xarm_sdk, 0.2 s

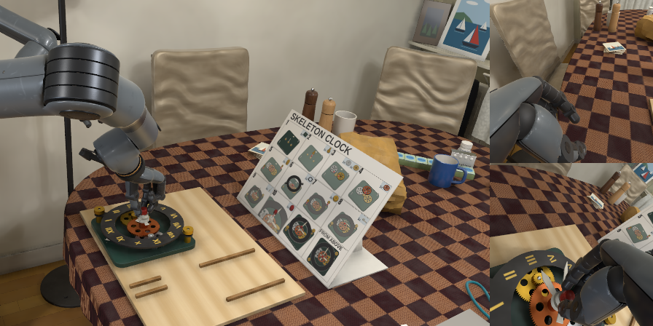R 471 -185 93, 1 -2 -100, 93 37 0, 12, tips 16 31 124, 25 60 126, 6 59 126, -13 40 67. L 496 167 175, 18 -51 -84, -87 -48 10, 13, tips 16 -26 123, 25 -67 125, 6 -43 74, -13 -40 67. Base. Camera -12 -1092 736, 59 68 -44, 79 -61 11
right.set_servo_cartesian([470.5, -185.3, 93.3, 179.8, 1.0, 112.0])
right.set_gripper_position(108)
right.move_thumb(16.3, 31.0, 123.7)
right.move_index(24.7, 60.1, 125.5)
right.move_middle(5.6, 59.4, 125.6)
right.move_ring(-13.1, 40.2, 66.8)
left.set_servo_cartesian([496.0, 167.5, 175.1, 173.2, -31.9, -57.4])
left.set_gripper_position(115)
left.move_thumb(16.3, -25.6, 123.4)
left.move_index(25.3, -66.9, 125.0)
left.move_middle(5.6, -43.3, 74.4)
left.move_ring(-13.1, -40.3, 66.7)
base.move(0.0, 0.0, 0.0)

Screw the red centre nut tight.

right.set_servo_cartesian([470.2, -184.4, 92.2, 179.8, 1.0, 92.0])
right.set_gripper_position(0)
right.move_thumb(17.3, 43.0, 121.7)
right.move_index(23.7, 52.1, 123.5)
right.move_middle(5.6, 58.2, 124.2)
right.move_ring(-13.1, 40.2, 63.8)
left.set_servo_cartesian([496.1, 167.3, 175.2, 173.3, -31.9, -57.4])
left.set_gripper_position(120)
left.move_thumb(16.4, -25.5, 123.5)
left.move_index(24.7, -67.0, 125.0)
left.move_middle(5.6, -43.3, 74.5)
left.move_ring(-13.1, -40.3, 66.8)
